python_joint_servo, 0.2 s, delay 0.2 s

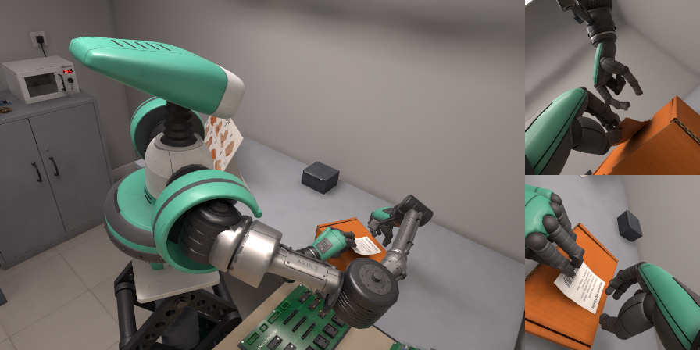R joints 73 41 -74 78 100 -57 -60, 575 -121 145, 20 -1 -98, 11 99 2, 30, tips 15 25 124, 24 69 125, 6 70 125, -10 40 66, -21 39 60. L joints 30 0 -76 79 -74 -82 85, 493 -91 115, 85 24 -46, -49 7 -87, 0, tips 15 -40 124, 23 -51 126, 6 -51 125, -10 -43 56, -22 -42 51. Torso joints 322. Base. Camera -92 -680 843, 36 77 -54, 92 -39 5
right.servo_j([1.276, 0.710, -1.295, 1.356, 1.738, -1.001, -1.046])
right.gripper.move(0.030)
right.move_thumb(0.015, 0.025, 0.124)
right.move_index(0.024, 0.069, 0.125)
right.move_middle(0.006, 0.070, 0.125)
right.move_ring(-0.010, 0.040, 0.066)
right.move_little(-0.021, 0.039, 0.060)
left.servo_j([0.520, -0.002, -1.328, 1.372, -1.283, -1.430, 1.486])
left.gripper.move(0.000)
left.move_thumb(0.015, -0.040, 0.124)
left.move_index(0.023, -0.051, 0.126)
left.move_middle(0.006, -0.051, 0.125)
left.move_ring(-0.010, -0.043, 0.056)
left.move_little(-0.022, -0.042, 0.051)
torso.move(0.322)
base.move(0.000, 0.000, 0.000)

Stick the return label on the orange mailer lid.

right.servo_j([1.217, 0.624, -1.343, 1.302, 1.681, -0.901, -1.052])
right.move_index(0.024, 0.070, 0.125)
right.move_middle(0.007, 0.069, 0.125)
left.servo_j([0.519, -0.001, -1.328, 1.372, -1.282, -1.430, 1.487])
left.move_thumb(0.014, -0.046, 0.122)
left.move_index(0.022, -0.048, 0.124)
left.move_middle(0.006, -0.046, 0.123)
left.move_ring(-0.011, -0.043, 0.056)
